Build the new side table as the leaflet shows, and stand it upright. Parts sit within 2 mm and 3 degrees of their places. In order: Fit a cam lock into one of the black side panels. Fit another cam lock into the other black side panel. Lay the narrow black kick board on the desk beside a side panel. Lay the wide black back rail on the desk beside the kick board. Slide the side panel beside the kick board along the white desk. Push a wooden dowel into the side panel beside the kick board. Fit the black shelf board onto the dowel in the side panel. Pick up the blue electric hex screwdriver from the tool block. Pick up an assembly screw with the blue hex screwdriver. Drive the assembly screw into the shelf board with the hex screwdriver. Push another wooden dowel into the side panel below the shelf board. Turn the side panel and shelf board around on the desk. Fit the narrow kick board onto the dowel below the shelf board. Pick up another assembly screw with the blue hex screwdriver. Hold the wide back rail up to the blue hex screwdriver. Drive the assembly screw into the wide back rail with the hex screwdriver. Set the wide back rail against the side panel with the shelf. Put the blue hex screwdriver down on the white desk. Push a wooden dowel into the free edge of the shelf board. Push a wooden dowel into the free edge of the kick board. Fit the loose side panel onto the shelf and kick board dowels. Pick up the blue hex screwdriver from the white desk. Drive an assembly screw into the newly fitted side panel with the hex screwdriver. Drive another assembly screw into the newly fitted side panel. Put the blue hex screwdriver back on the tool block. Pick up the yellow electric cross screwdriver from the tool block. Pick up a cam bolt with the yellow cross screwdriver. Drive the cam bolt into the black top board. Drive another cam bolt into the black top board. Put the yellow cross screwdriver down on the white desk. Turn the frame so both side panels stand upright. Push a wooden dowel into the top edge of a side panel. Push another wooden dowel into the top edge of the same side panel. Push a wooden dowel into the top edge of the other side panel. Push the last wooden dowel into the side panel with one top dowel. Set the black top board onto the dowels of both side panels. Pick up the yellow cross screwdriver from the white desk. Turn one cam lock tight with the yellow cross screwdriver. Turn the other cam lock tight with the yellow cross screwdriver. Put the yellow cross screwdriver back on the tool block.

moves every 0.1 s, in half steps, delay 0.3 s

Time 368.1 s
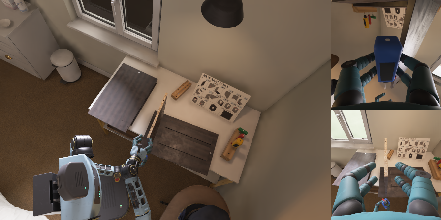C566 R496803329532542585594500465040t519472631i519528631m481528631r481472631e499795211 L493897324585474545453502589034t519526631i519476629m481476630r481526632e380874308

R496448498e500448500 L499448498e503446500
R497454500e502450499 L499454498e506448500
R497462500e502458499 L499462498e507456502
R497472500e502468499 L497470500e504466502
R499480498 L497478500e501478502
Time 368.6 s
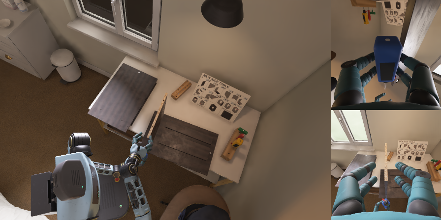C566 R496792329532542585594500465040t519472631i519528631m481528631r481472631e499784211 L493886324585474545453502589034t519526631i519476629m481476630r481526632e380862308

hold
hold
R496496498
hold
hold
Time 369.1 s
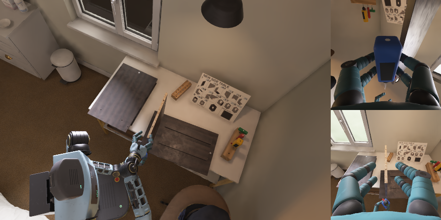C566 R496787329532542585594500465040t519472631i519528631m481528631r481472631e499778210 L493881324585474545453502589034t519526631i519476629m481476630r481526632e381856308

hold
R497494500 L500492500
R497484500e500486500 L500482500e500486500
R497474500e500474500 L499472498e500474500
R496470498e500470500 L497470500e501470502
R496480498 L497478500
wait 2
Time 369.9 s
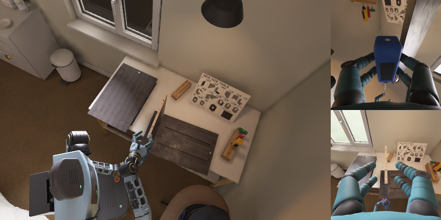C566 R496785329532542585594500465040t519472631i519528631m481528631r481472631e499776210 L493879324585474545453502589034t519526631i519476629m481476630r481526632e381854308

hold
L499498498
hold
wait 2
Le502504514
Li501552458r501445458
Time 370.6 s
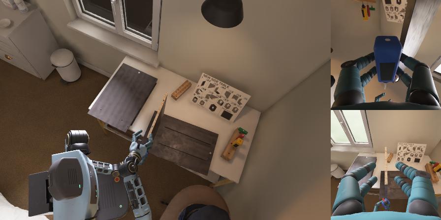C566 R496783329532542585594500465040t519472631i519528631m481528631r481472631e499774210 L493877324585474545453502589034t519526631i519476629m481476630r481526632e381852308

hold
hold
hold
hold
B500500504
B500501509
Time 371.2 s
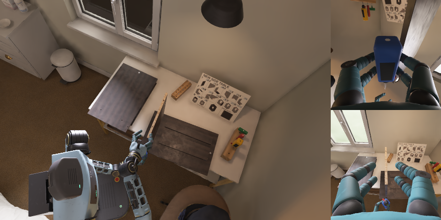C566 R496783329532542585594500465040t519472631i519528631m481528631r481472631e499774210 L493877324585474545453502589034t519526631i519476629m481476630r481526632e381852310

B501501516
B501502521
B501502527
B501503533
B502503539
B502503545
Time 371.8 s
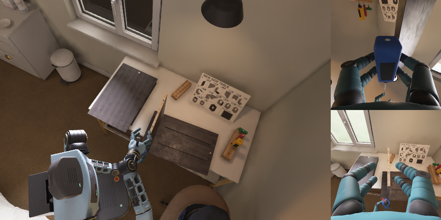C566 R493783333529542586595500468040t519472631i519528631m481528631r481472631e501774215 L491877328583474549450502587034t519526631i519476629m481476630r481526632e379852310

B502504550
B502504555
B502505559
B502505564
Lt499459477i501552457m501552457r501445458 B503506568
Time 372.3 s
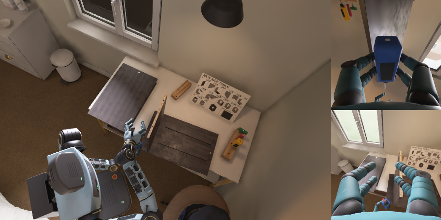C566 R483783347516542589598500482040t519472631i519528631m481528631r481472631e507774231 L481877342576474560438502579034t519526631i519476629m481476630r481526632e373852308

B503505572
B503506576
B503506579
B503507582
B503507584
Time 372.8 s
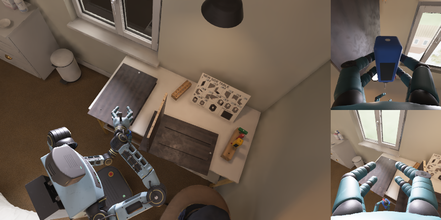C566 R462783367495542591600500505040t519472631i519528631m481528631r481472631e512774259 L461877361560474576422502562034t518527631i519476629m481476630r481526632e364852303

B503507587
B503507588
B503507590
B503507591
B503507591
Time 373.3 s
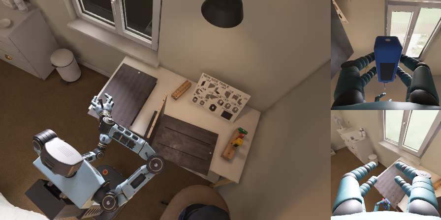C566 R430783384469542585594500534040t519472631i519528631m481528631r481472631e509774295 L431877377535474590407502537034t518527631i519476629m481476630r481526632e355852294

B503507591
B504507591
B504507591
B503507589
B503507587
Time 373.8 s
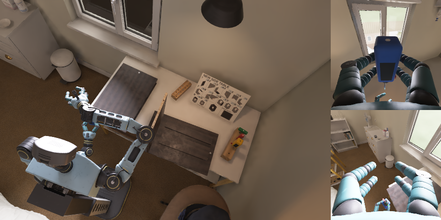C566 R390783390443542571578500562040t519472631i519528631m481528631r481472631e494774332 L393877385505474596400502505034t518527631i519476629m481476630r481526632e348852281

B503507586
B503507584
B503507581
B503506577
B503506574
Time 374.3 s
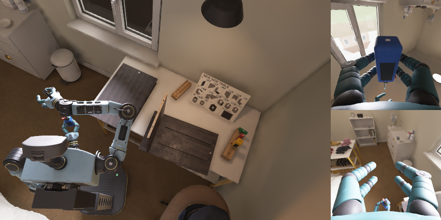C566 R352783384424542550555500584040t519472631i519528631m481528631r481472631e469774361 L357877380474474593403502474034t518527631i519476629m481476630r481526632e346852268

B502505570
B502505566
B502505562
Lt500459478i501552457m501552457r501445459 B503505558
B502504553
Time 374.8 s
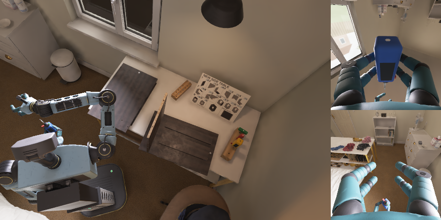C566 R321783369413542527530500595040t519472631i519528631m481528631r481472631e440774379 L327877367450474583414502449034t518527631i519476629m481476630r481526632e347852256

Li501552457m501552457r501445459 B502503547
Li501552457m501552457r501445459 B502503542
Li501552457m501552457r501445459 B502503536
Li501552457m501552457r501445459 B501503531
Li501552457m501552457r501445459 B501502525
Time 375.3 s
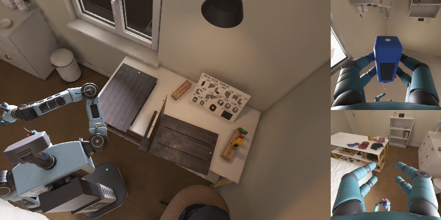C566 R302783354410542509511500599040t519472631i519528631m481528631r481472631e417774386 L308877352435474571426502433034t518527631i519476629m481476630r481526632e350852247

Li501552457m501552457r501445459 B501501519
Li501552457m501552457r501445459 B500501513
Li501552457m501552457r501445459
Li501552457m501552457r501445459 B502497502
Li501552457m501552457r501445459 B507490500
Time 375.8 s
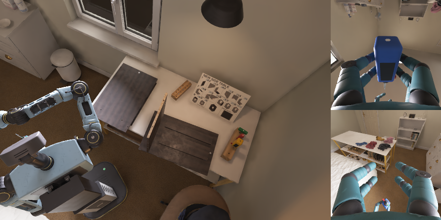C566 R294783344409542500500500600040t519472631i519528631m481528631r481472631e404774389 L300877343427474564434502425034t518527631i519476629m481476630r481526632e352852243

Li501552457m501552457r501445459 B513480500
Li501552457m501552457r501445459 B519470500
Li501552457m501552457r501445459 B525461500
Li501552457m501552457r501445459 B530453500
B533447500
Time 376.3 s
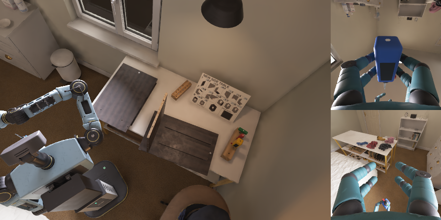C566 R294783345409542499499500600040t519472631i519528631m481528631r481472631e404774393 L300877345427474563434502424034t518527631i519476629m481476630r481526632e354852247

B536443500
B537442500
B537442500
B536443500
B534447500
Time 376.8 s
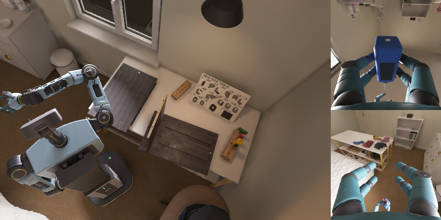C566 R306783373409542499499500600040t519472631i519528631m481528631r481472631e416774419 L312877372427474563434502424034t518527631i519476629m481476630r481526632e366852273

B530453500
B525461500
B519469500
B513479500
B507489500
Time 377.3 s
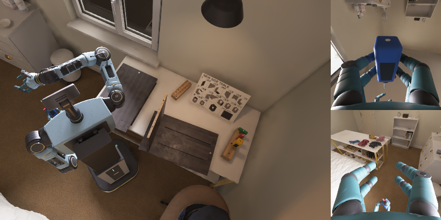C566 R320783404409542499499500600040t519472631i519528631m481528631r481472631e429774449 L326877403427474563435502424034t518527631i519476629m481476630r481526632e379852303

Li501552456m501552456r501445459
hold
Li501552456m501552456r501445459
Li501552456m501552456r501445459
Li501552456m501552456r501445459
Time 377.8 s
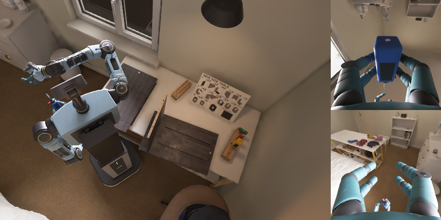C566 R324783414409542499499500600040t519472631i519528631m481528631r481472631e433773460 L330877413427474563435502424034t518527631i519476629m481476630r481526632e384852314

Li501552456m501552456r501445459
Li501552456m501552456r501445459
Li501552456m501552456r501445459
Li501552456m501552456r501445459
Li501552456m501552456r501445459
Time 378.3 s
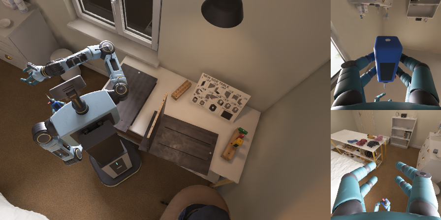C566 R324783414409542499499500600040t519472631i519528631m481528631r481472631e433774460 L330877413427474563435502424034t518527631i519476629m481476630r481526632e383852314

Li501552456m501552456r501445459
Li501552456m501552456r501445459
Li501552456m501552456r501445459
Li501552456m501552456r501445459
R504500492497498500500 Li501552456m501552456r501445459
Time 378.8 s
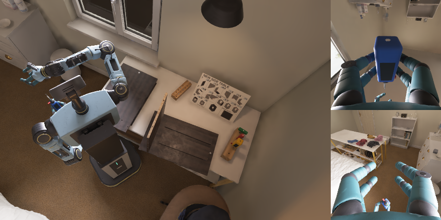C566 R324783414409542499499500600040t519472631i519528631m481528631r481472631e433774460 L330877413427474563435502424034t518527631i519476629m481476630r481526632e383852314

R505502488e495522504 Li501552456m501552456r501445459
R509504482492496499500e491540505 Li501552456m501552456r501445459
R512506480489494499500e487562506 Li501552456m501552456r501445459
R515506477484492500500e485578504 Li501552456m501552456r501445459
R517506480482492500500e487590503 Li501552456m501552456r501445459
R521504485477492501500e486606496 Li501552456m501552456r501445459
R527504495473494502500e491620489 Li501552456m501552456r501445459
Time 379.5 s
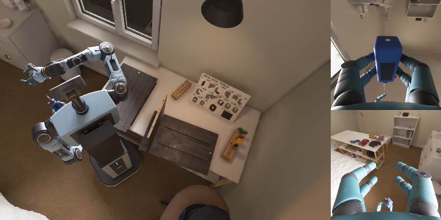C566 R325783412410542495497504600040t519472631i519528631m481528631r481472631e432779460 L330877413427474563435502424034t518527631i519476629m481476630r481526632e383852314

R532504513471496503500e500636482 Li501552456m501552456r501445459
R537510532469500503500e508648470 Li501552456m501552456r501445459
R542520553464504501500e515654453 Li501552456m501552456r501445459
R549536574463510500500e524658438 Li501552456m501552456r501445459
R557558596461516497500e537656422 Li501552456m501552456r501445459
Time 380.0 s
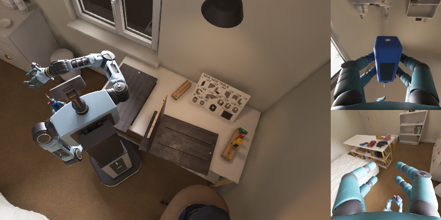C566 R329784409410541484492520598040t519472631i519528631m481528631r481472631e430800460 L330877413427474563435502424034t518527631i519476629m481476630r481526632e384852314

R567582611460522492500e547650406 Li501552456m501552456r501445459
R579610619460528487500e557640390 Li501552456m501552456r501445459
R595638619462532480500e565626378 Li501552456m501552456r501445459
R614664611463534474500e574610367 Li501552456m501552456r501445459
R632682595463534468500e579590361 Li501552456m501552456r501445459
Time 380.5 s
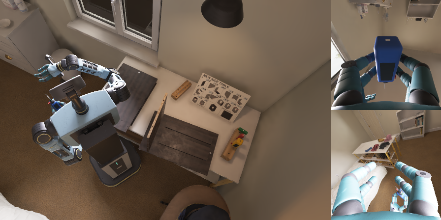C566 R339792425409536479498545589040t519472631i519528631m481528631r481472631e436832447 L330877413427474563434502424034t518527631i519476629m481476630r481526632e383852314

R648694574465534461500e584570357 Li501552456m501552456r501445459
R662698550466532456500e582550358 Li501552456m501552456r501445459
R671694524469530453500e582530364 Li501552456m501552456r501445459
R677680500470526452500e580514371 Li501552456m501552456r501445459
R676662480470522452500e573500381 Li501552456m501552456r501445459
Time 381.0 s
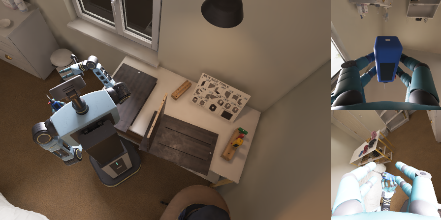C566 R362825447412546488525566571040t519472631i519528631m481528631r481472631e451854420 L330877413427474563434502425034t518527631i519476629m481476630r481526632e383852314

R669638465473518455500e566490395 Li501552456m501552456r501445459
R654614457475514458500e556484408 Li501552456m501552456r501445460
R636588454479510463500e549480425 Li501552456m501552456r501445460
R613566457483506467500e539480441 Li501552456m501552456r501445460
R585546465487504475500e529482457 Li501552456m501552456r501445460
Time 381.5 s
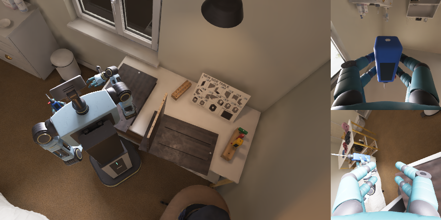C566 R398861449428569490556566549040t519472631i519528631m481528631r481472631e467858393 L330877413427474563434502424034t518527631i519476629m481476630r481526632e383852314

R558528475492502484500e519488473 Li501552456m501552456r501445460
R530514486 Li501552456m501552456r501445460
R512506493498500494500 Li501552456m501552456r501445460
Li501552456m501552456r501445460
Li501552456m501552456r501445460
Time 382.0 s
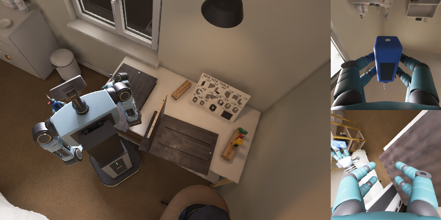C566 R420875441442580485571559538040t519472631i519528631m481528631r481472631e475854380 L330877413427474563435502424034t518527631i519476629m481476630r481526632e383852314

Li501552456m501552456r501445460
Li501552456m501552456r501445460
Li501552456m501552456r501445460
Li501552456m501552456r501445460
R497500500 Li501552456m501552456r501445460
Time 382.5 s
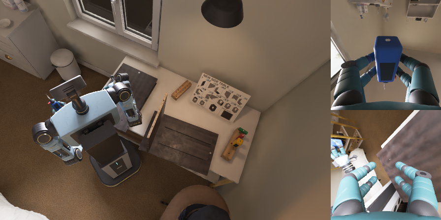C566 R422876440444582484573557538040t519472631i519528631m481528631r481472631e476854380 L330877413427474563435502424034t518527631i519476629m481476630r481526632e383852314

Li501552456m501552456r501445460
Li501552456m501552456r501445460
Li501552456m501552456r501445460
R500498497 Li501552456m501552456r501445460
Li501552456m501552456r501445460
Li501552456m501552456r501445460
R503502500 Li501552456m501552456r501445460
R517512517506500495500 Li501552456m501552456r501445460
R554532552514500486500e505504519 Li501552456m501552456r501445460
R607556596527498473500e511506538 Li501552456m501552456r501445460
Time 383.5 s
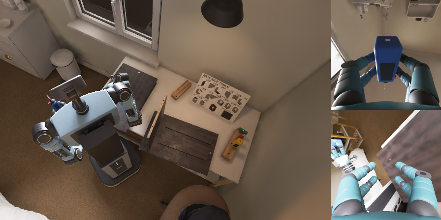C566 R422876440444582484573557538040t519472631i519528631m481528631r481472631e476854380 L330877413427474563435502424034t518527631i519476629m481476630r481526632e383852314

R672574640536498459500e516508557 Li501552456m501552456r501445460
R742578670542494444500e525504576 Li501552456m501552456r501445460
R810564676541494434500e529500591 Li501552456m501552456r501445460
R863540655533490428500e532494601 Li501552456m501552456r501445460
R889518609522490430500e533486605 Li501552456m501552456r501445460
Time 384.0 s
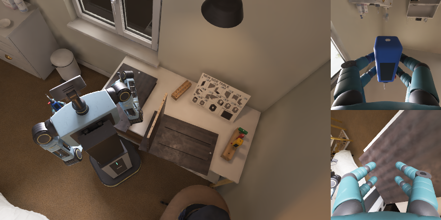C566 R440886457457590495580540545040t519472631i519528631m481528631r481472631e477854385 L330877413427474563434502424034t518527631i519476629m481476630r481526632e383852314

R885502551510486437500e532480604 Li501552456m501552456r501445460
R848500492497484453500e531472596 Li501552455m501552455r501445459
R787510447490480469500e528470586 Li501552455m501552455r501445459
R714524422486478486500e523468574 Lt500459479i501552455m501552455r501445460
R643538419486474499500e519470563 Li501552455m501552455r502445460
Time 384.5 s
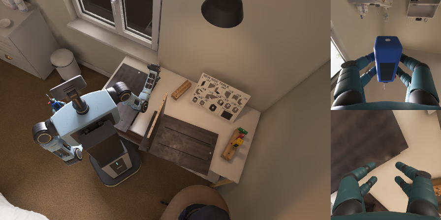C566 R514893483498599511583495556040t519472631i519528631m481528631r481472631e484853406 L330877413427474563434502425034t518527631i519476629m481476630r481526632e383852314

R587540430487474506500e513474549 Li501551455m501552455r502445460
R544536450491478508500e510480536 Li501551455m501552455r502445460
R520524470495486507500e505488522 Li501551455m501552455r502445460
R506512485497492503500e502494512 Li501551455m501552455r502445460
Li501551455m501552455r502445460
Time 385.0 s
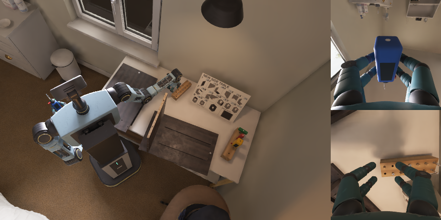C566 R552899470501600503572497569040t519472631i519528631m481528631r481472631e490846421 L330877413427474563434502424034t519527631i519476629m481476630r481526632e383852314

Li501551455m501552455r502445460
Li501551455m501552455r502445460
Li501551455m501552455r502445460
Rt500502500i500498500m500498500r500502500 Li501551455m501552455r502445460
R497508500t500512500i500488500m500489500r500512500 Li501551455m501552455r502445460
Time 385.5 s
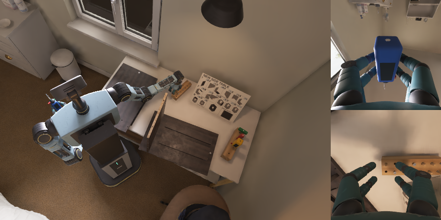C566 R553902467499600501569500573040t519472631i519528631m481528631r481472631e490845424 L330877413427474563435502424034t519527631i519476629m481476630r481526632e383852314

R494522502i500488500m500488500 Li501551455m501552455r502445460
R493536504t500503500i500497500m500497500r500503500 Li501551455m501552455r502445460
R492540506t500513495i500479492m500480492r500520492 Li501551455m501552455r502445460
R493532504t500502499i500497499m500497499r500503499 Li501551455m501552455r502445460
R494518502502500499500t500515494i500478489m500478490r500522490 Li501551455m501552455r502445460
Rt500497502i500502502m500503502r500497502 Li501551455m501552455r502445460
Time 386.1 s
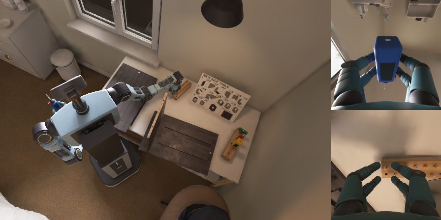C566 R552906468499600501569500573021t519481631i519519631m481519631r481481631e490845424 L330877413427474563435502424034t519527631i519476629m481476630r481526632e383852314

Rt500509496i500485493m500485493r500515493 Li501551455m501552455r502445460
Rt500494504i500511505m500509505r500491505 Li501551455m501552455r502445460
Rt500494503r500491504 Li501551455m501552455r502445460
Li501551455m501552455r502445460
Li501551455m501552455r502445460
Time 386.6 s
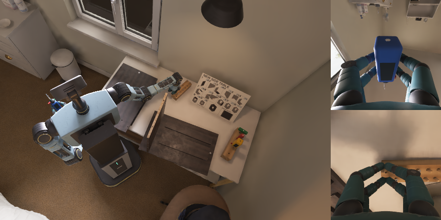C566 R552909468499600501569500573000t519491628i519503626m481506627r481494627e490845424 L330877413427474563435502424034t519527631i519476629m481476630r481526632e383852314

Li501551455m501552455r502445460
Li501551455m501552455r502445460
Li501551455m501552455r502445460
Li501551455m501552455r502445460
R497502500 Li501551455m501552455r502445460
R496506501 Li501551455m501552455r502445460
R495510504 Li501551455m501552455r502445460
R495512504 Li501551455m501552455r502445460
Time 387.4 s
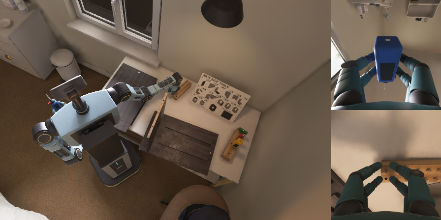C566 R552909468499600501569500573015t519484631i519515631m481515631r481485631e490845424 L330877413427474563435502424034t519527631i519476629m481476630r481526632e383852314

R495512504 Li501551455m501552455r502445460
R494512502 Li501551455m501552455r502445460
R496510501 Li501551455m501552455r502445460
R497510500 Li501551455m501552455r502445460
R499510498 Li501551455m501552455r502445460
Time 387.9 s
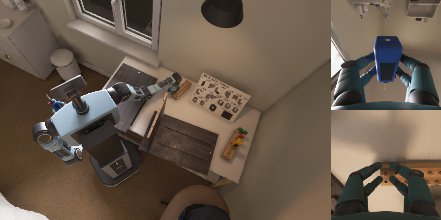C566 R551911469499600501569500573015t519484631i519515631m481515631r481485631e490845425 L330877413427474563435502424034t519527631i519476629m481476630r481526632e383852314

R499510498 Li501551455m501552455r502445461
R499508498 Li501551455m501552455r502445461
R499508498 Li501551455m501552455r502445461
R499508498 Li501551455m501552455r502445461
R499508498 Li501551455m501552455r502445461
